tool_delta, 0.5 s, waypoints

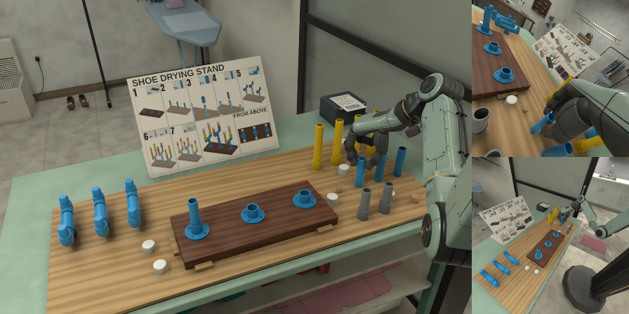R 299 600 859, -6 100 4, -78 -7 62, 17, tips 19 38 149, 31 74 150, 8 74 150, -13 48 80. Base. Camera 695, -3 55 83, 100 6 0

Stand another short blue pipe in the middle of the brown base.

R500500500500500499483t504529489i498485495m499485493r500500496 B500500500
